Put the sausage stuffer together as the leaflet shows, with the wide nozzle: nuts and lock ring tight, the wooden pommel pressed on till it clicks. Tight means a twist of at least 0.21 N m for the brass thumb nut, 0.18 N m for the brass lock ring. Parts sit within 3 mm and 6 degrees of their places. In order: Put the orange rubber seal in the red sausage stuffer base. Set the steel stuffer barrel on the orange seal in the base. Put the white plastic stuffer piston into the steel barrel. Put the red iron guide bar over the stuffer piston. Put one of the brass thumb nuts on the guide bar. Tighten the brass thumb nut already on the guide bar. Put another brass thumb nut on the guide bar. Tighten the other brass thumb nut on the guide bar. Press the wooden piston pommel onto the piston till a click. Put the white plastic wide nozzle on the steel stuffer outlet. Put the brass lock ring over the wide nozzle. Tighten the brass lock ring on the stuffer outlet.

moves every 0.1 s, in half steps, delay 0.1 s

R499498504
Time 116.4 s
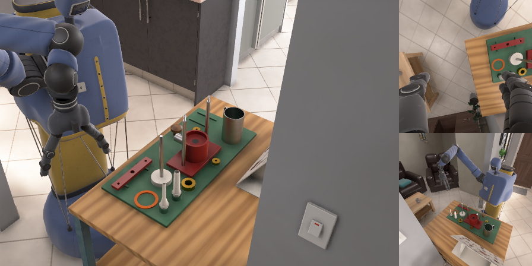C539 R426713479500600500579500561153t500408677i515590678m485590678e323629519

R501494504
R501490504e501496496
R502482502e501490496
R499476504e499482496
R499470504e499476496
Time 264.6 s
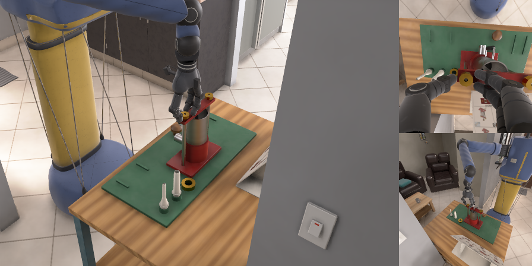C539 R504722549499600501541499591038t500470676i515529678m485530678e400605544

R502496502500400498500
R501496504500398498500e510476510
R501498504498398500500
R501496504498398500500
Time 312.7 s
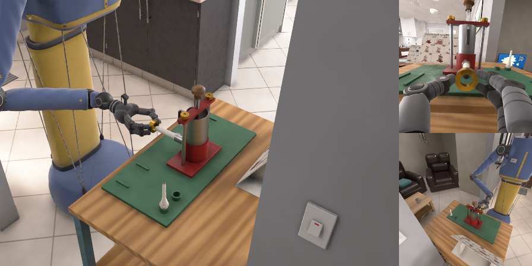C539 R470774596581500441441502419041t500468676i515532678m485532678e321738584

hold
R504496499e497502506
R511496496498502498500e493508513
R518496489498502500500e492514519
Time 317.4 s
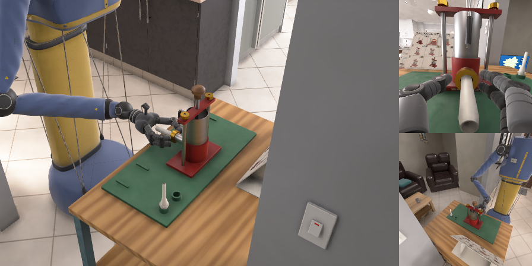C539 R492773580580498441441502420066t500455676i515544678m485544678e330743587

hold
hold
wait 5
R490518490502498502500
R481534480501496504500
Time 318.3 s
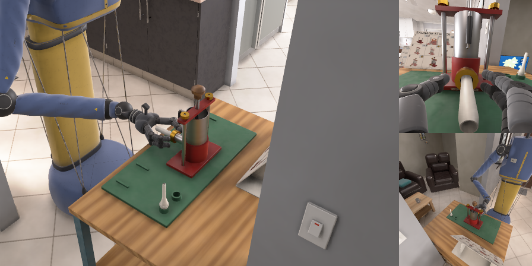C539 R492774580581498441441501419069t500454676i515545678m485545677e329742586

R479522480
R488498490
R498482498e495486483
R503470505
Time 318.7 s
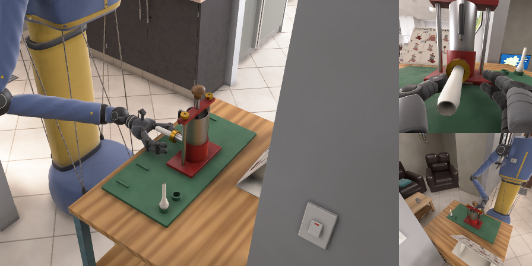C539 R489778576582500442442501418072t500451676i515545678m485545677e327740584

R503462505t500503500
R498464502
R495466495
R492468490t500505500
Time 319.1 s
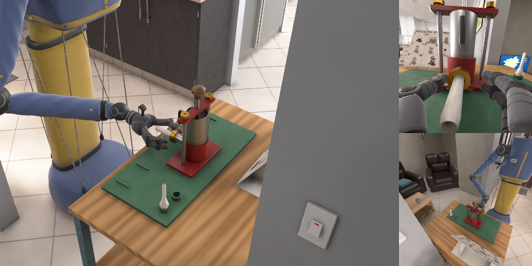C539 R489771577582500442442500418073t500450676i515545678m485545677e326738582

R489472486
R485476483t500507500e484474477
R484482479500500500500
R480488476t500508500
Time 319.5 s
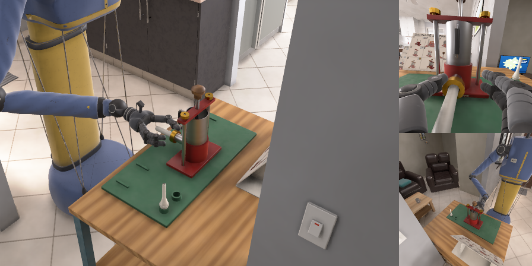C539 R487766573582500442442501418073t500450677i515545678m485545677e323734578

R478496475t500507500
R482500478t500506500
R489492492
R501480506
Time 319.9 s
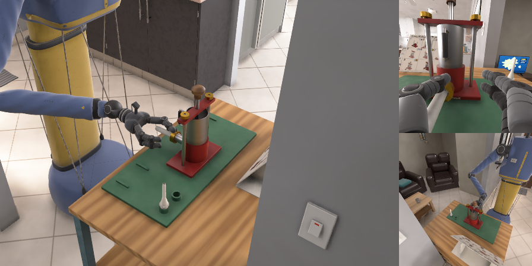C539 R483765568582500442442502418066t500457677i515545678m485545677e319730576

R519484530t500498499e517510505
R531504549t500496499e533528521
R537534554t500496500e538542534
R530558544t500497500e533542539
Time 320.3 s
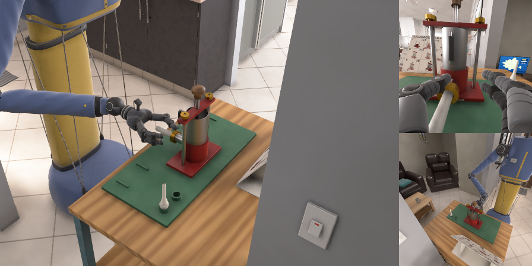C539 R488764575582500442442501418068t500455676i515545678m485545677e325736580

R513568519e519528528
R495562495t500499500e504512513
R487534485
R490502490
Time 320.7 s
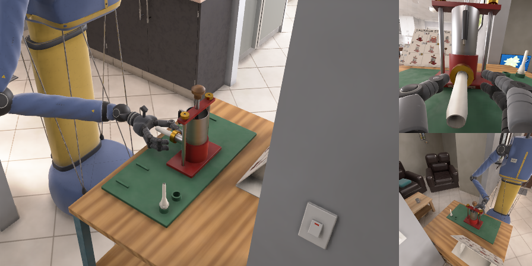C539 R490778577582500442442501418070t500453676i515545678m485545677e328740584

R496480497
R503470505
R503464505t500503500
R500464502
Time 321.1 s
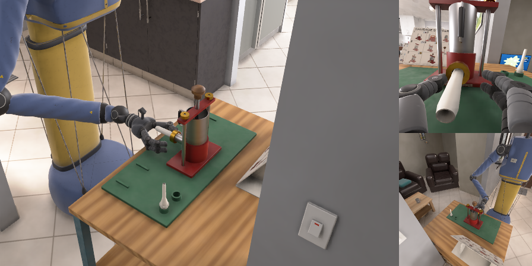C539 R490775577582500442442501418073t500450677i515545678m485545677e327739583

R494466497t500504500
R492466490t500505500
R489470486t500506500
R485476483e486474475
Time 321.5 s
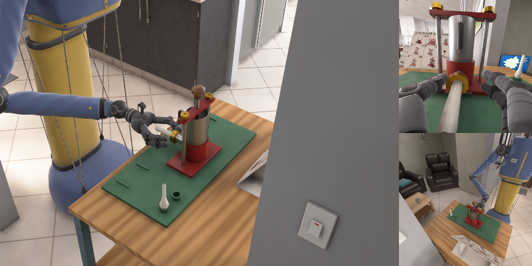C539 R489768575582500442442501418073t500450677i515545678m485545677e324736580

R482482478t500507499
R482488476t500508499
R480496476t500508499
R481500480
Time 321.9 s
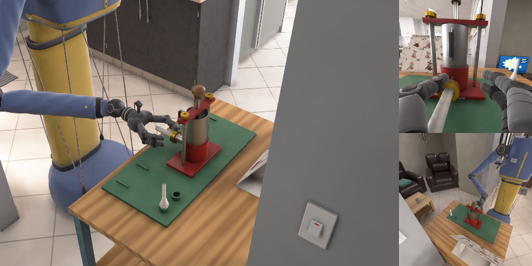C539 R485765570582500442442502418070t500453676i515545678m485545677e321732577

R490490490
R501480506t500502500
R519486530t500498500
R531504549t500496500e533528521
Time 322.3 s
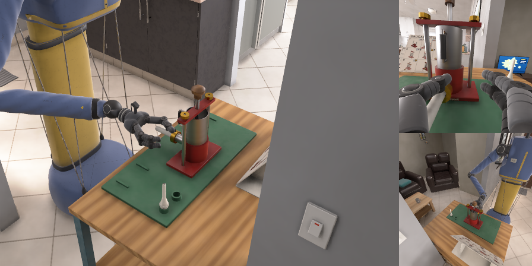C539 R484763569582500442442501418065t500458676i515545678m485545677e321732577

R535534553e539538530
R530556544t500497500
R511568518
R495562495
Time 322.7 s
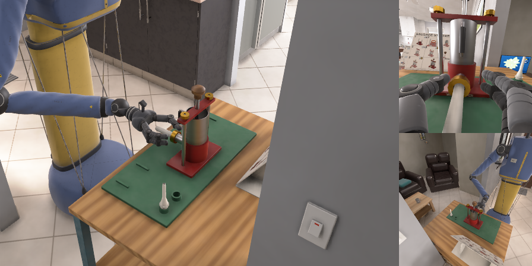C539 R491770578582500442442501418069t500454676i515545678m485545677e327738582

R489534486
R490502490
R496480497e497486483
R503470505
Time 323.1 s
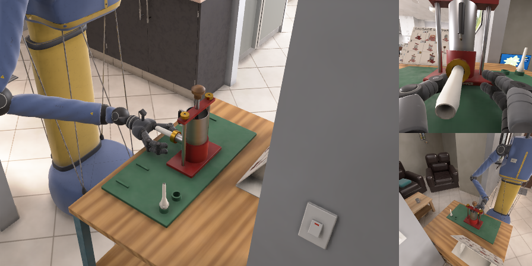C539 R489778576582500442442501418072t500451676i515545678m485545677e327740584

R503464505t500503500
R498464502
R494464497t500504501
R491468492
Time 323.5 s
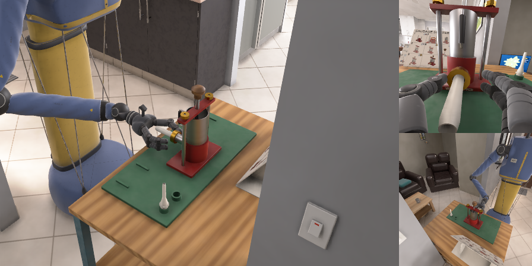C539 R490771576582500442442501418073t500450676i515545678m485545677e326738582

R489472486t500506500
R485476481
R484482479t500507499e484474477
R482488478t500508499
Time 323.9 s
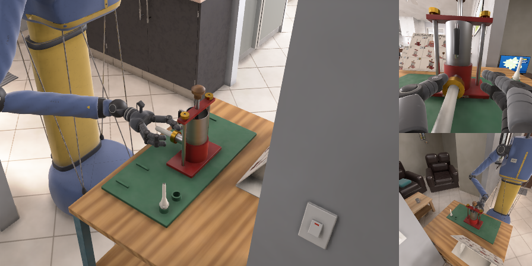C539 R488766573582500442442501418073t500450677i515545678m485545677e323734578

R480496476
R480502478
R489492492t500504500
R500480508t500502500
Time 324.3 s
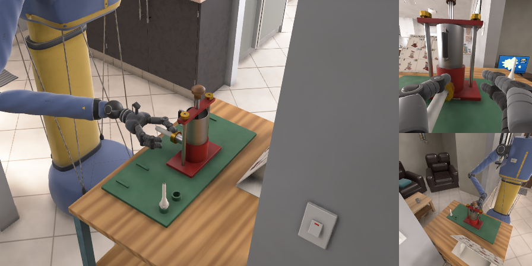C539 R484765568582500442442502418066t500457676i515545678m485545677e320731576

R519484530t500499500
R532502547t500496500e533528519
R535534551t500495500e539538530
R530552546e536540535
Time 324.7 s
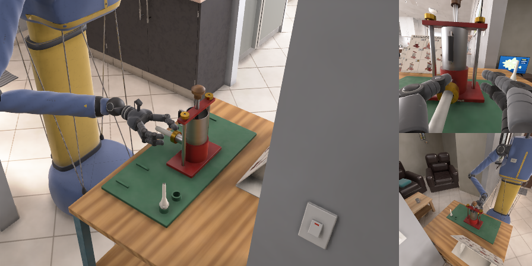C539 R488764574582500442442501418067t500456676i515545678m485545677e326736580

R517540530
hold
hold
hold
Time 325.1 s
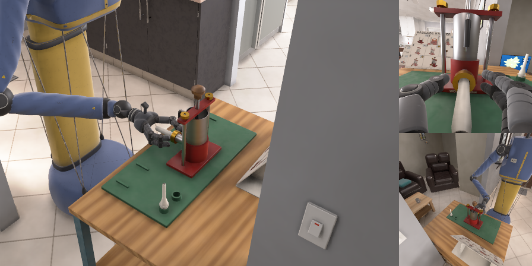C539 R492771579582500442442501418070t500453676i515545678m485545677e328740583

R497526493
R495550485500498500500
R491536484
R490502490
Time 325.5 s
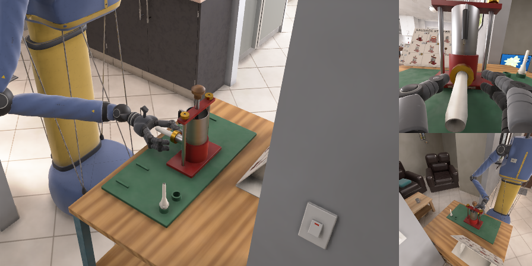C539 R491778576582500443443501418070t500453676i515545678m485545677e328740584

R496482499
R501472506e502490488
R503464507
R500462502t500503500
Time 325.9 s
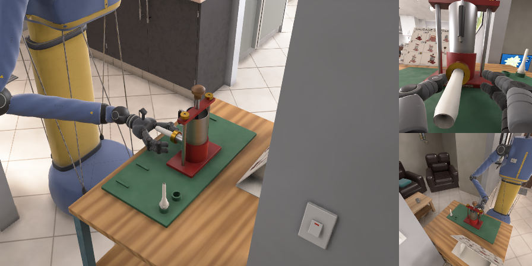C539 R490775576582500443443501418073t500451677i515545678m485545677e327738582

R495466495t500504500
R491468492
R488472488t500505500
R485476483t500506500
